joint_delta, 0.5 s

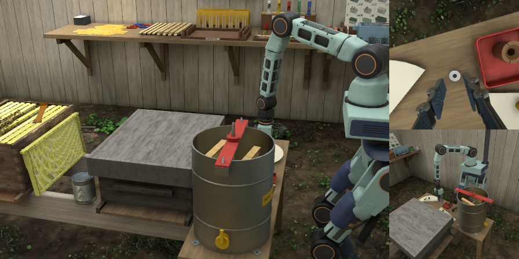R joints 28 70 -2 102 10 8 -38, 403 -214 55, -1 0 -100, 1 100 0, 35. Torso joints 374. Base. Camera 232 1605 1000, 24 -88 -40, -97 -25 -2

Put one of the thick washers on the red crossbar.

R502554503458498486502500 B500500500
